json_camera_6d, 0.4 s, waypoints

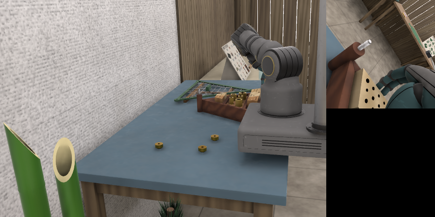R 505 -97 1620, 2 99 12, 93 2 -36, 48, tips 12 9 105, 20 70 106, 5 70 106. Base. Camera 491, -8 -96 -28
{"arm": {"position": [0.505, -0.097, 1.620], "rotation": [0.365, -0.119, 0.923, 0.931, 0.025, -0.365], "gripper": 0.048, "thumb": [0.012, 0.009, 0.105], "index": [0.020, 0.070, 0.106], "middle": [0.005, 0.070, 0.106]}, "base": [0.000, 0.000, 0.000]}

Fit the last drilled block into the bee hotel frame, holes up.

{"arm": {"position": [0.493, -0.150, 1.571], "rotation": [0.131, -0.252, 0.959, 0.989, -0.036, -0.144], "gripper": 0.052, "thumb": [0.012, 0.008, 0.104], "index": [0.020, 0.070, 0.106], "middle": [0.005, 0.070, 0.106]}, "base": [0.000, 0.000, 0.000]}
